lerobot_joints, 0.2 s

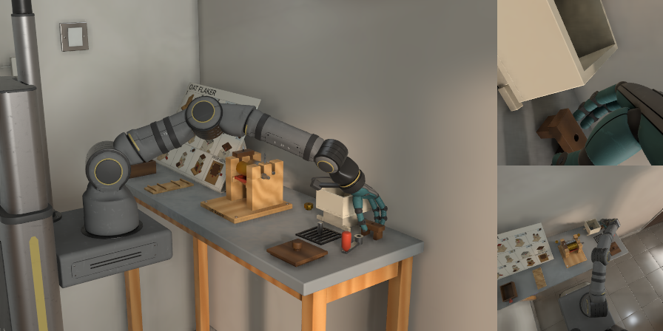R joints 21 60 -38 59 71 45 -89, 577 -371 33, 4 -30 -95, 99 13 0, 42, tips 13 12 105, 18 66 105, 3 67 105. Torso joints 460. Base. Camera -492 -1412 610, 54 79 -28, 83 -56 -1
{"j1.pos": 20.6, "j2.pos": 60.0, "j3.pos": -38.4, "j4.pos": 58.8, "j5.pos": 71.3, "j6.pos": 44.6, "j7.pos": -89.0, "grip.pos": 52, "thumb_x.pos": 13.1, "thumb_y.pos": 11.9, "thumb_z.pos": 104.6, "index_x.pos": 18.0, "index_y.pos": 66.2, "index_z.pos": 105.2, "middle_x.pos": 3.4, "middle_y.pos": 66.5, "middle_z.pos": 105.4, "t1.pos": 459.9, "forward.pos": 0.0, "left.pos": 0.0, "turn_left.pos": 0.0}

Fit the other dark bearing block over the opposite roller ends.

{"j1.pos": 20.6, "j2.pos": 59.9, "j3.pos": -38.4, "j4.pos": 58.9, "j5.pos": 71.3, "j6.pos": 44.5, "j7.pos": -89.1, "grip.pos": 42, "thumb_x.pos": 13.1, "thumb_y.pos": 17.4, "thumb_z.pos": 104.6, "index_x.pos": 18.0, "index_y.pos": 60.7, "index_z.pos": 105.2, "middle_x.pos": 3.4, "middle_y.pos": 60.5, "middle_z.pos": 105.4, "t1.pos": 459.9, "forward.pos": 0.1, "left.pos": -0.1, "turn_left.pos": 0.0}
